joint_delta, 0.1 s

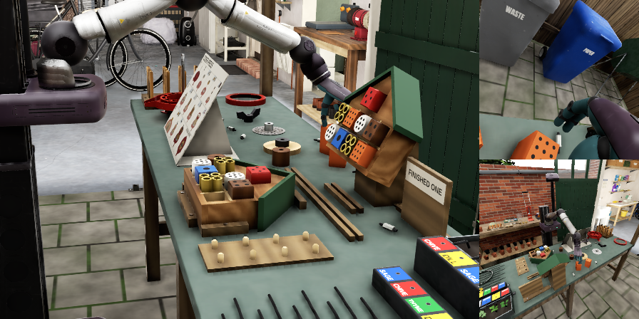R joints -3 69 -6 48 -24 34 48, 809 -32 126, 0 0 -100, 87 -49 0, 66, tips 15 6 124, 24 87 126, 7 87 126, -10 40 66, -22 39 60. Torso joints 785. Base. Camera 119 -1604 561, 23 92 -31, 97 -24 2

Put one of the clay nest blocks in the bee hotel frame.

R505532502486499478492492t500505500i500495500m500495500r500500500l500500500 B500500500
